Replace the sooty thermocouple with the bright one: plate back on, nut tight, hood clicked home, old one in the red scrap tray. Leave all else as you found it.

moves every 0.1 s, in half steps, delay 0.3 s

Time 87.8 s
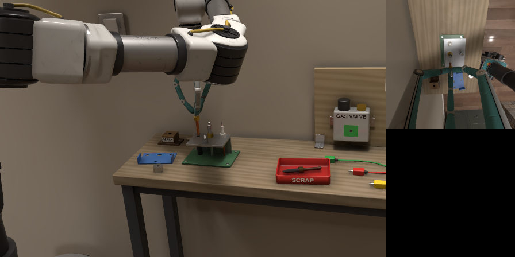C522 R492615568496600497422496438004t500493699i508505699m492505699e505557483

R496514499
R498512499
R498512501
R498512501
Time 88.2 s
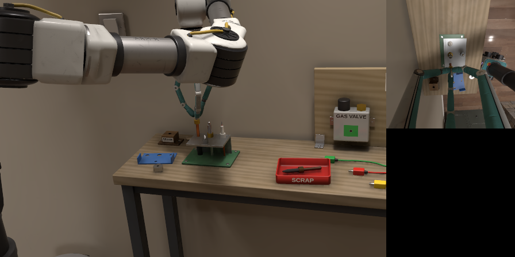C522 R492618568496600497422495438004t500493699i508505699m492505699e505558483

R498514499
R496514499
R496514499
R496514499
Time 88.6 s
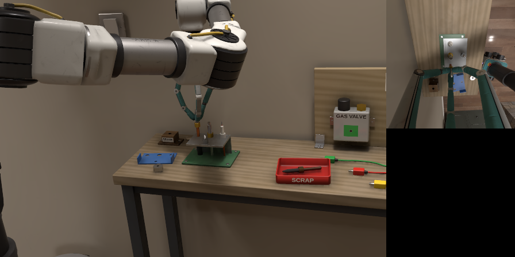C522 R492620569496600497422495438004t500493699i508505699m492505699e505559482

R498514499
R498512499
R498512499
R498512499
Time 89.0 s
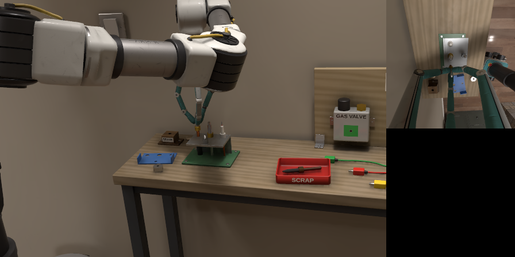C522 R492623569496600497422495438004t500493699i508505699m492505699e505560482

R496514499
R496512499
R496508499
hold
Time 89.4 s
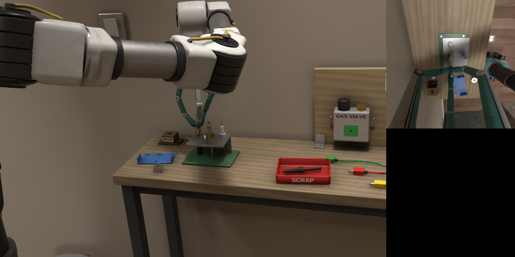C522 R492625568496600497422495438004t500493699i508505699m492505699e504561482

R498500499
hold
hold
hold
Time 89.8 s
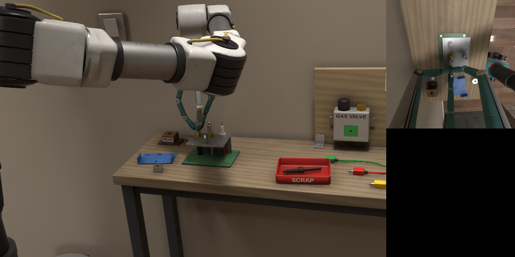C522 R492627568496600497422495438004t500493699i508505699m492505699e504562482

Rt500507498i488494495m512495495
R498498501500502500500t500502499i496498498m504498498
Rt500499500i501500500m499500500
R498498501500500500500t500499500i501501500m499500500
Rt500498500i501501500m499501500
Rt500498500i502501500m498501500
R496498499t500493500i505502500m495503500
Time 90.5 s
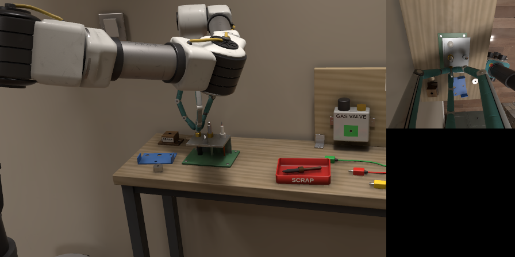C522 R492627569496600497421495438007t500492699i509506699m491506699e504562482

Rt500491500i507503500m494504500
Ri505502500m495503500
Rt500496500
R498488499t500495500i504502500m496502500
